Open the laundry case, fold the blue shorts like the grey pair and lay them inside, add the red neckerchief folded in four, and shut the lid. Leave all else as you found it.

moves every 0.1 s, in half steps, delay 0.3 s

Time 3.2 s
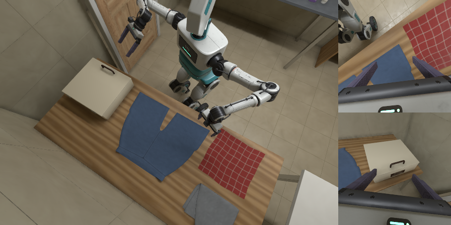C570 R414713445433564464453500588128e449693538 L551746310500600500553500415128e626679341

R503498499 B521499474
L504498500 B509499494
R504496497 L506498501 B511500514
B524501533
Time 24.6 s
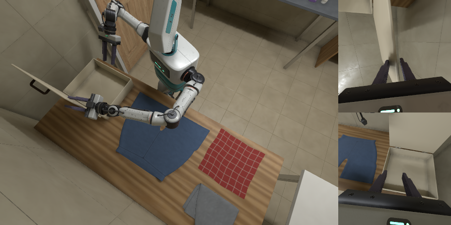C570 R398707411474577442411504545055e403691514 L360687331402500519481510402039e501688308

hold
L500500500500500500500
hold
hold
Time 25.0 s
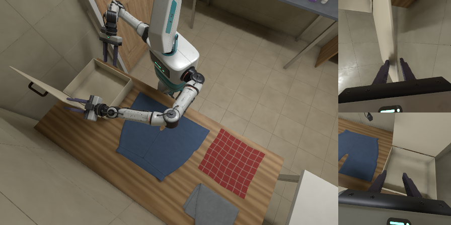C570 R399709410475577441408500539058e403693515 L359687330402500519481513403039e500688308

hold
hold
hold
hold
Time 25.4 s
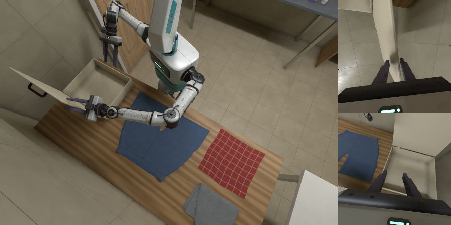C570 R399709410475577441408500539058e403692515 L359687329402500519481513403039e500688308

L497502496503500499511
L495502493504500500523
L493502492504500500500
L493502492505500498535
L496502491
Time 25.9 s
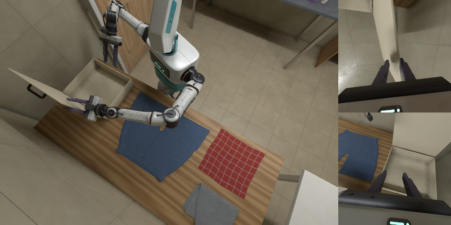C570 R399709410475577441408500539058e403692515 L359687329402500519481514403039e500688308

L497500489504500500520
L494502490505500498500
L494502490505500498512
L495500493504500500500
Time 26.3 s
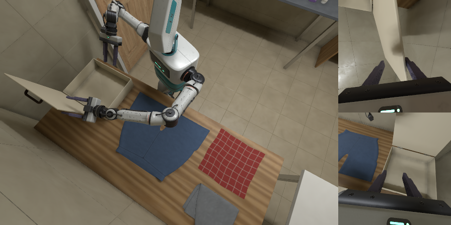C570 R399709410475577441408500539058e403692515 L358687327402500519481517403083e499687309

L495504493505500498512
L494504490
L494500490504500500512
L494502490505500498500
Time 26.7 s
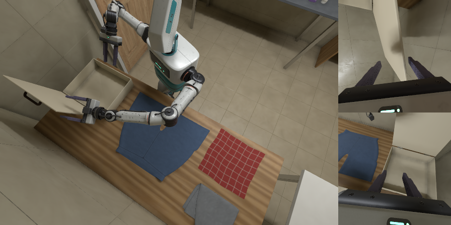C570 R399709410475577441408500539058e403692515 L356688325402500519481521404107e498687310

L494504490
L497500496503500499500
hold
hold
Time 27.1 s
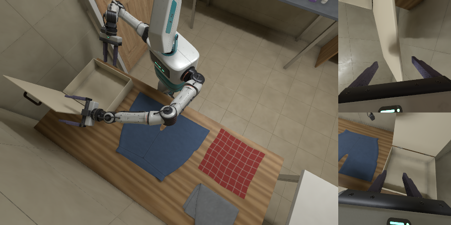C570 R399709410475577441408500539058e403692515 L355688323402500519481525405122e497686311

L511500492
L524500486500500500497
L539500476
L553500468
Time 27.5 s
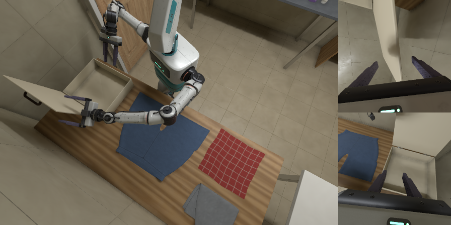C570 R399709410475577441408500539058e403692515 L355689323402500519481526405122e496685311

L567500459
L576500455498500499495
L580500460498504499500
L578504468495510497494
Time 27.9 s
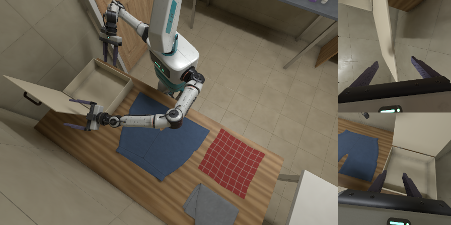C570 R399709410475577441408500539058e403692515 L364688316402500519482526405119e504685307

L573506477490518494500
L570510482484526491494
L572516483481530489500e529482502
L572522483481530489494e524502495
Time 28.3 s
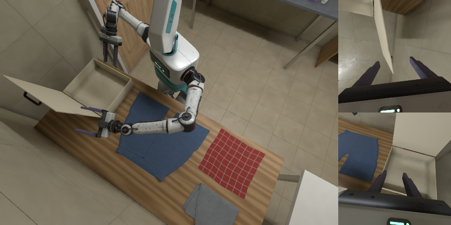C570 R399709410475577441408500539058e403693515 L381689308403502523478523405108e520682302

L572528486481530489500e518512492
L571532487481530489494e511516492
L570536489481530489500e506518494
L570538489481530489494e498516495
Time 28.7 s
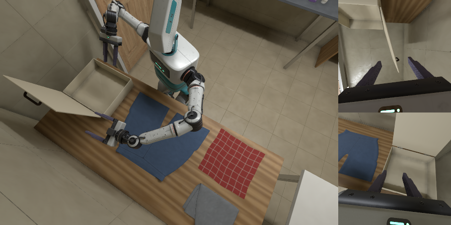C570 R399709410475577441408500539058e403692515 L399693304412514545456511411096e528679301

L569542491483530490500
L568546493483530490495
L566552496481530489500
L564554497481530489494e486518497
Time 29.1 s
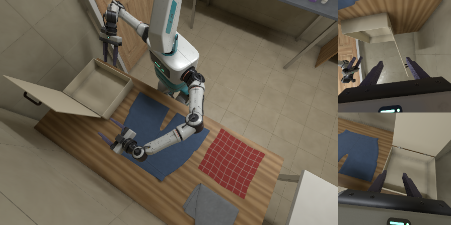C570 R399709410475577441408500539058e403693515 L413701301423527558441504420084e529681300

L563558499483530490500
L563562499484530488494
L561564502481530489500
L559568506481530489494
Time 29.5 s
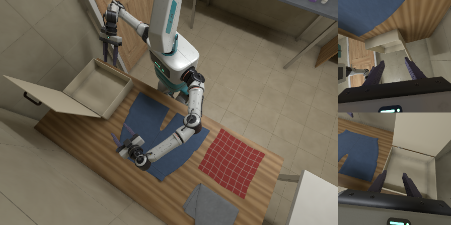C570 R399709410475577441408500539058e403693515 L427712299440541569424498435073e527684300

L557572509481530489500
L554574510481530489495
L550572512483528490500
L543570513484526491497
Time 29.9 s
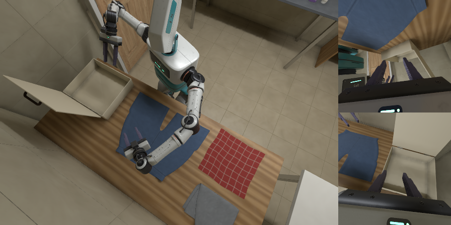C570 R399709410475577441408500539058e403693515 L440726299459554573412497453061e525687299

L536562513486522492500e500510496
L527552513488518493500e504508497
L520536509491512495500e504506497
L513526505493508496500
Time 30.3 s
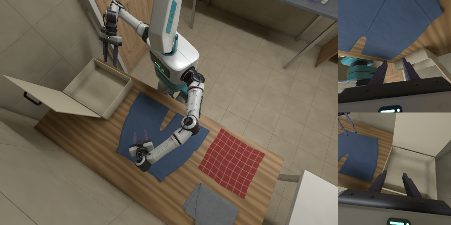C570 R399709410475577441408500539058e403693515 L451742302478566572404498473053e525689299

L505514503497504498500
L502504501498502499497
L499500502500500500497
hold
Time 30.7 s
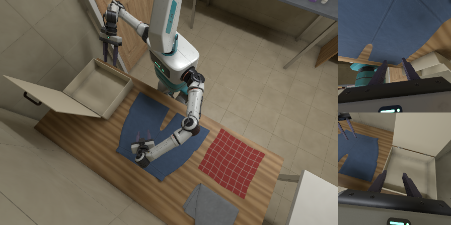C570 R399709410475577441408500539058e403693515 L455749304486571569402500481053e525690298

hold
hold
B499500502
B499500510
B500500521
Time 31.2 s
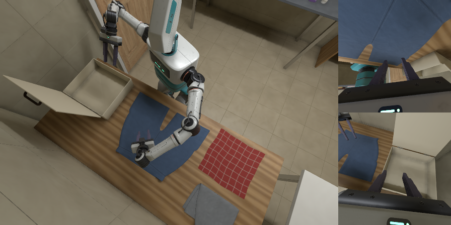C570 R399709410475577441408500539058e403693515 L455749304487571569402500481050e525690298

R501500498 L501500498 B501500532
L502500497 B500500542
R501500498 B500500551
B500500559
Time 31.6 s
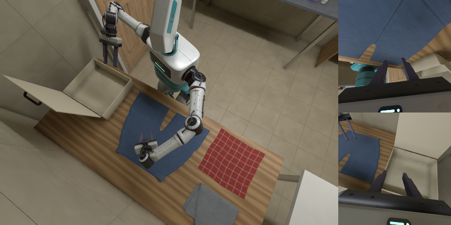C570 R400709406477577440406500535058e401693512 L460749302484571569403500477050e530690299

L502500501 B500500566
B500500572
R501500498500498500500 B500500576
R501500498 B500500578
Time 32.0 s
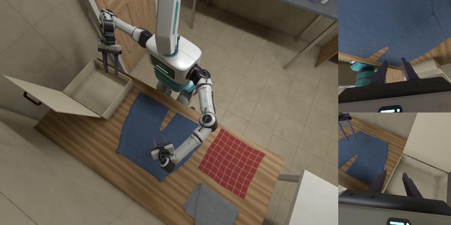C570 R405709388487577437402500520058e389692494 L481749295473571565408500462050e549690303

B500500579
B500500578
B500500575
L500500500 B500500571
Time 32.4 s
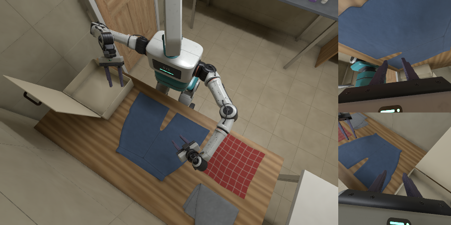C570 R417709364503577436400500496058e377692465 L513749292458571557419500441050e576690315

B500500566
B500500559
R499500502 B500500551
B500500542
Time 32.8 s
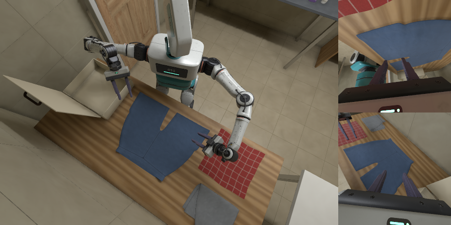C570 R436709343519577439404500471058e372692427 L547749297445571545436500423050e605690338

L498500499 B500500532
B500500521
R497500501 B500500510
R497500501500502500500 L496500500
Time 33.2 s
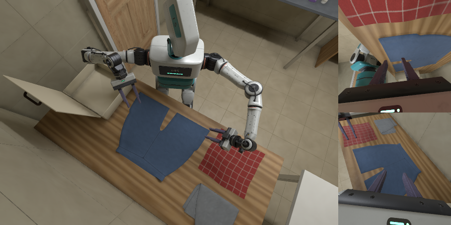C570 R447709335526577442409500460058e373692412 L562749302440571538446500416050e614690349

hold
hold
hold
R506502490 L500502500
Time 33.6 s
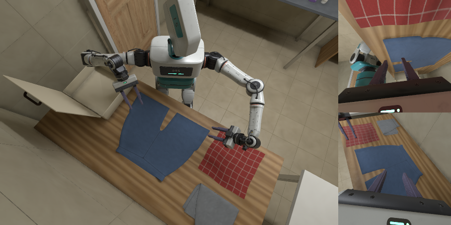C570 R449709334527577442409500458058e374693407 L565749304439571536448500414050e617690353

R514504476 L499504502
R522510457 L499508502
R529514445500498500500 L499510502
R537518431 L497514501
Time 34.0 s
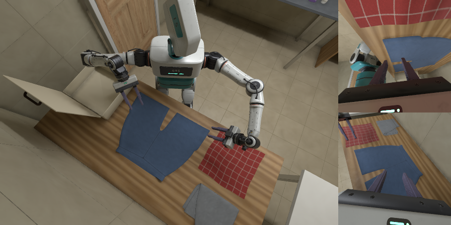C570 R450709332527577442409500458058e374692406 L565750304439571536448500414050e617690353

R541522420500498500497 L496516503500502500500
R545528413498496499497e532482435 L496516503
R545532413 L496516503
R543534416498498499500 L496518503
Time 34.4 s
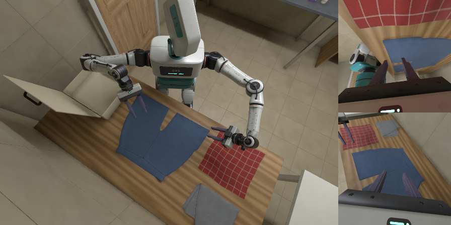C570 R456712319528577443410500457058e377688396 L565752304440571537448500415050e617691353

R543538416 L498518503
R542540418497498501500 L498518503500502500500
R541542420e542504446 L496518503
R540544421498498499500e543508448 L496516503
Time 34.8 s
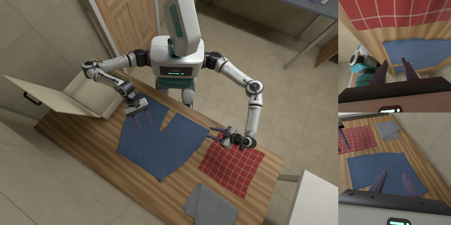C570 R466720300529577444411501455055e385685381 L564756305440571537447500415050e617692352

R537546422498496499500e545514449 L496516503500502500503
R536548424e545516452 L498518503
R535550426498498499497 L496518503
R536552428498498499497 L496516503
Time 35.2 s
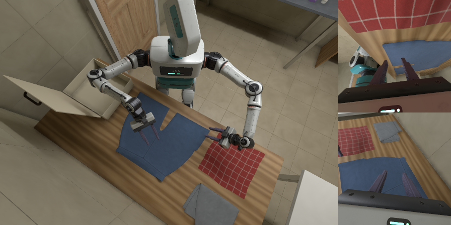C570 R474729282530577444412500453055e394687368 L563759305440571538447500415050e617694352

R535554430498498499500 L496516503
R532554431498498499500 L496518503
R531554433 L498518503500502500500
R530558434 L496518503
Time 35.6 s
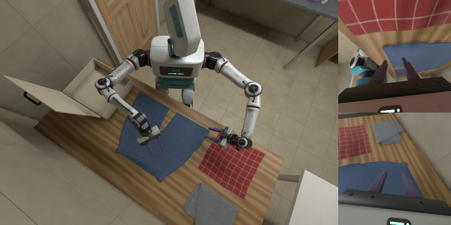C570 R482740266531577444413500451054e405691357 L562763306440571538446500416053e617696351

R529560436 L497516501
R527566440e565538475 L497516501
R525568443e571540476 L497516501
R520562452e564538484 L497516501
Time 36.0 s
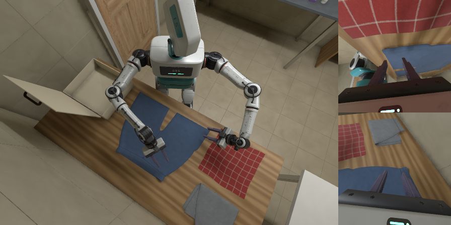C570 R488753252532577445413500450052e417699348 L562767307441571538445500416053e617697351

R514554462 L499512502
R510538471 L499506502
R506528481 L499506502
R503522490 L500514500
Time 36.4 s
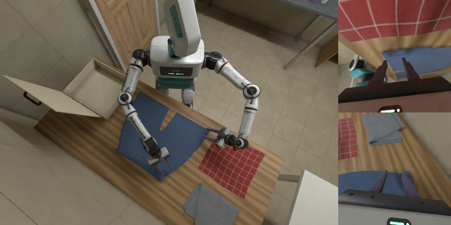C570 R493768240532577445413500450052e435710342 L561771307441571539445500416053e616699350

R501522498500498500500 L500520500
R498518499 L500520500
R500516500 L500516500
R500514500 L500514500
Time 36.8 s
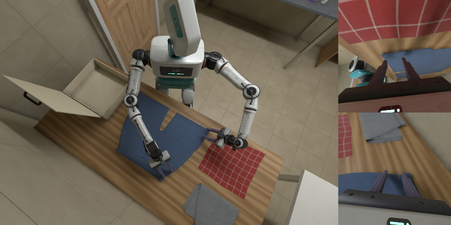C570 R494774237532577445413500450052e440714342 L561774307441571539445500416053e616701350

R500512500 L500512500
L500506500500500500497
R500502500
hold
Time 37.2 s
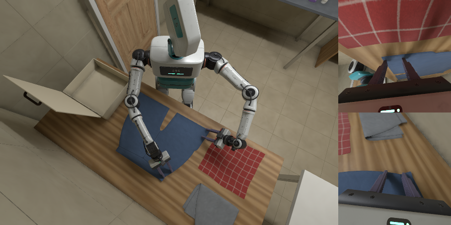C570 R494777237533577445414500450052e440715342 L561777307441571539445500416053e616702350

L501502498500500500509
hold
hold
hold
hold
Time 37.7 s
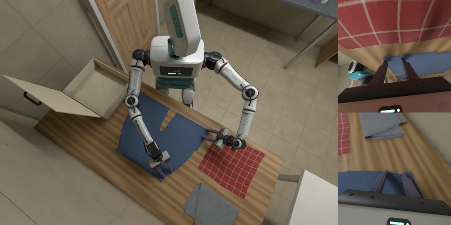C570 R494777237532577444414500450052e441716342 L561777307441571539445500416050e615702349

hold
R500504500 L500504500
R500508500 L500506500
R500510500 L500508500
R500510500 L500510500
R500512500
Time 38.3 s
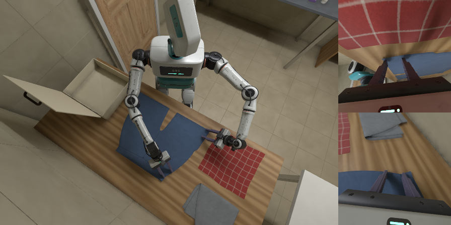C570 R494777237532577444414500450052e441716342 L561777307441571539445500416052e615702349

hold
hold
R500510500502500501494 L500510500501500498494
hold
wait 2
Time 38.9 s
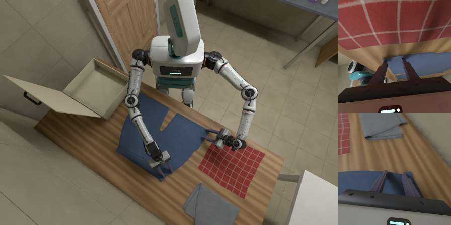C570 R494777237532576444414500450052e441716342 L561777307441570539445500416052e615703349

hold
hold
R502510501503500499493 L500510500500500500493
R503510502 L499508497
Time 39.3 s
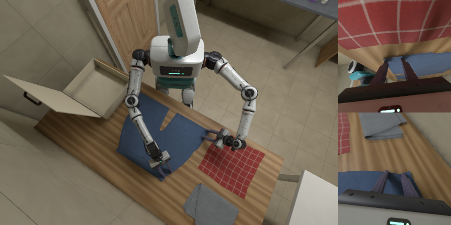C570 R494777237532576444414499450046e441716342 L561777307441570539445500416046e615703349

R505510503502500501494 L497510496499500497494
R507510504 L497510494
R509510505501500498494 L497508494500500500494
R510510506 L497508494
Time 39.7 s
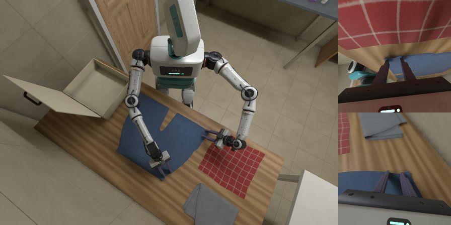C570 R494777237532576444413500450034e441716342 L561777307440570539445500416034e615703349

R509510505503500499493 L497510494498500499493
R510510506 L496510491
R509510505502500501493 L496510491501498498493
R510510506 L496510491
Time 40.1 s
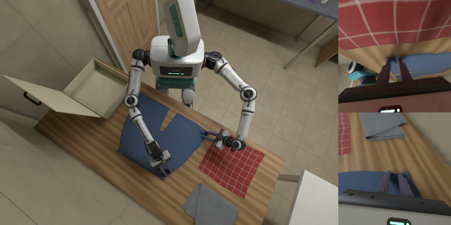C570 R495777238532576443413500450022e440716342 L560777306440570539445500416022e614703348

R509510505503500499492 L495510493498500499492
R510510506 L495510493
R509510505 L498508492
R509510505502498501495 L496510491
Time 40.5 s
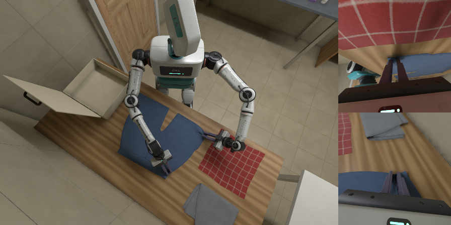C570 R497777239532576443413499450007e440715342 L559777304440570539446500416008e612704347

R509510505
L498508495
hold
hold
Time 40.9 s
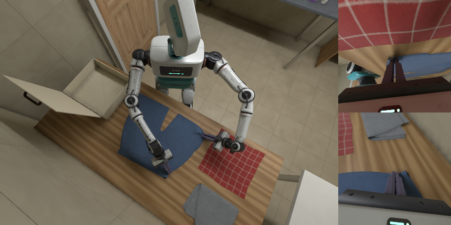C570 R498777239532576444413499450002e440715342 L558777303441570539445500416006e611704346

R505510503 L499510497
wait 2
R501500503 L495496502
R494488506 L489482508
R486474508 L479464513500500500495e510464510
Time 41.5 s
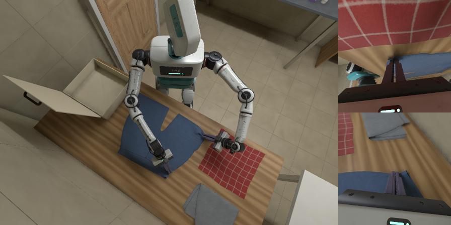C570 R498777240532576444413499450002e440715342 L558777303441570539445500416006e610704346

R479464513 L470450517e511458513
R473460515 L462442522498498499500
R471456516 L459438523
R470454517e457468508 L458436525
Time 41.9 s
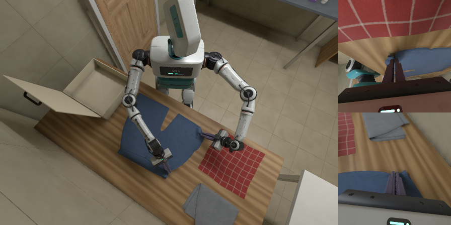C570 R496773242532577444413500450002e435712343 L554770305441571539445500416005e613698348

R470456517e459468511 L457440524
R473462515e466474511 L459446523
R479468513 L466454520
R482478511 L476466514
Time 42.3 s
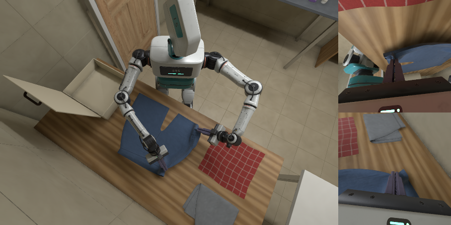C570 R489763246532577444413500450002e425706345 L545757311441572537446499416004e615690352

R488484505 L484478507500500500500
L493490505
hold
hold
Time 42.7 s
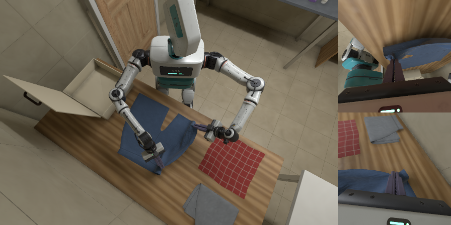C570 R486758248532577444413500450002e421703347 L540750314441572537446500416004e616686353

hold
R499500502
L500500500
R495494502 L494492503
R490488506 L486482508
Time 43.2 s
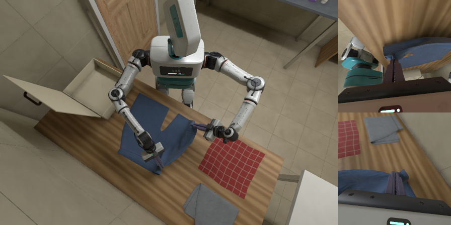C570 R485757248532577445414500450002e421702347 L539749314441572537446500416004e616685353

R483478509 L476470514
R479470513 L469460519501498498500
R472462517 L458450525
R466458520 L449440529
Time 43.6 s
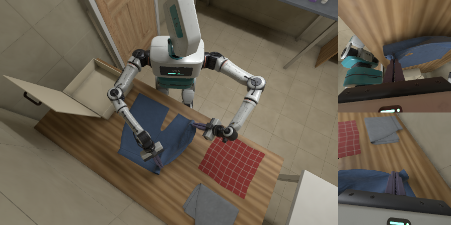C570 R484756249532577444413500450002e419702347 L537746316441572537446500416004e615684353

R460456521 L444436530500500500500
R458454525 L442436534
R458456525e462478527 L441438536500500500500
R459458523e467476525 L441440536
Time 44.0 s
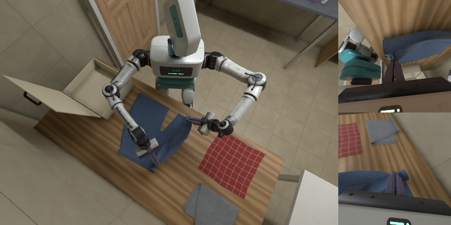C570 R476746253532577444413500450002e411698352 L526733322442572537447500415004e613677355

R459462523 L442444534500498500500e473458508
R457464524500502500500 L442448534e471460507
R457466524502504501500 L440454533
R459472523503504502500 L441460536500500500500
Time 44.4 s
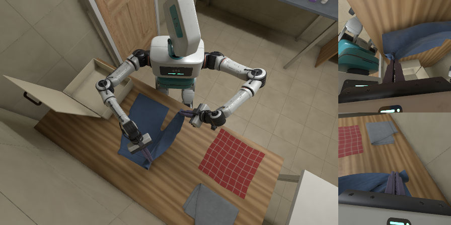C570 R468738258532577444413500450002e405694356 L515721329442573536447500415004e610671356

R459476523505502503500 L441466536
R458482525505502503500 L442472534498498499500
R459492523505504503500 L440486533
R459502523505504503500 L441502536
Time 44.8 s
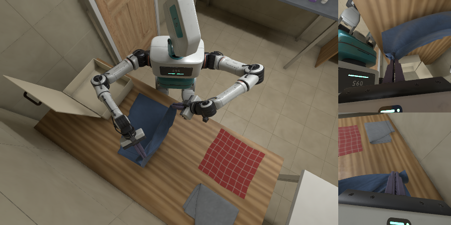C570 R459731264530578445412500452002e399691362 L502712337442573536448500415004e603663357

R458512522505502503500 L442518534
R457520524505502503500 L442528534500498500500
R459526523505502503500 L442536534
R459530523505504503500 L442540534
